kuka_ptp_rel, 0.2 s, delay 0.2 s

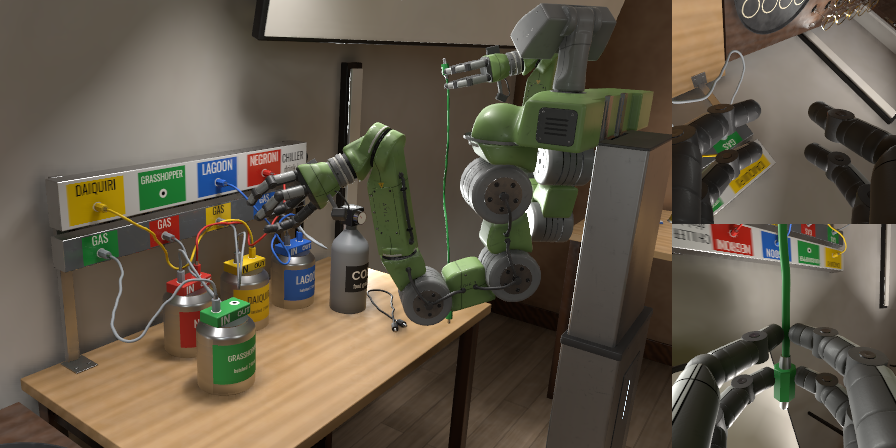R joints 49 15 96 77 138 -133 -30, 389 -181 681, 76 60 -26, -61 79 4, 2, tips 18 -7 148, 18 12 148, -18 14 146, -18 -14 146. L joints 39 -15 73 109 121 137 -8, 400 495 453, 59 64 -49, -23 72 66, 34, tips 18 25 146, 18 -25 147, -18 -25 146, -18 25 147. Torso joints 701. Base. Camera -367 1302 767, 57 -77 -28, -80 -60 4

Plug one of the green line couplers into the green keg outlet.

R: GRIP(0.0)
L: GRIP(33.9)
